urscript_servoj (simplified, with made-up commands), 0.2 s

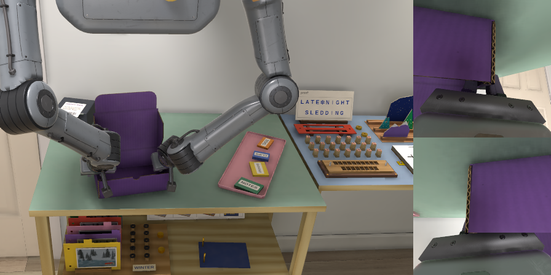R joints -11 22 -81 79 63 -27 27, 209 -111 34, 71 -2 -70, -10 99 -13, 17. L joints -40 0 -32 85 38 -1 3, 190 103 41, 70 9 -71, -8 100 5, 22. Torso joints 731. Base. Camera -1019 105 870, 83 -23 -50, -22 -97 8
right: servoj([-0.1897, 0.3866, -1.4169, 1.3851, 1.0945, -0.4714, 0.4754])
right: rq_move(208)
left: servoj([-0.6982, -0.0084, -0.5669, 1.4800, 0.6595, -0.0173, 0.0600])
left: rq_move(196)
set_torso([0.731])
set_base([0.000, 0.000, 0.0000])

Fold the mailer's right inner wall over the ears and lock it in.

right: servoj([-0.1908, 0.3688, -1.4187, 1.3621, 1.1199, -0.4546, 0.4630])
right: rq_move(214)
left: servoj([-0.7007, -0.0058, -0.5666, 1.4873, 0.6611, -0.0206, 0.0575])
left: rq_move(197)
set_base([0.000, 0.000, 0.0002])
